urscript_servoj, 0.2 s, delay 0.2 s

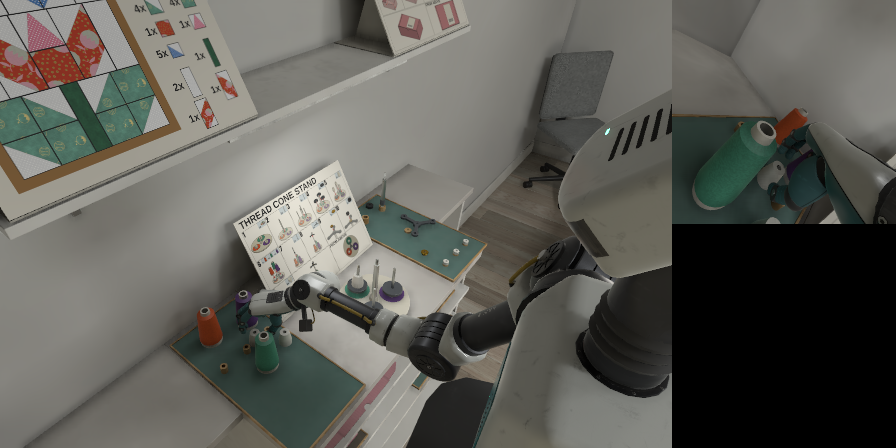R joints 24 10 67 45 -44 -46, 611 -227 53, 30 14 -94, 84 42 34, 43, tips 15 18 124, 23 76 126, 6 76 125, -10 40 65, -22 39 59. Torso joints 458. Base. Camera 90 311 941, 38 -70 -61, -87 -49 1
servoj([0.4153, 0.1666, 1.1723, 0.7834, -0.7759, -0.7952])
rq_move(140)
set_thumb([0.015, 0.018, 0.124])
set_index([0.023, 0.076, 0.126])
set_middle([0.006, 0.076, 0.125])
set_ring([-0.010, 0.040, 0.065])
set_little([-0.022, 0.039, 0.059])
set_torso([0.458])
set_base([0.000, 0.000, 0.0000])

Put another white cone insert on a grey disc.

servoj([0.3882, 0.1870, 1.3907, 0.5312, -1.1291, -0.5395])
rq_move(139)
set_index([0.023, 0.077, 0.126])
set_little([-0.021, 0.039, 0.059])
set_base([0.000, 0.000, 0.0001])
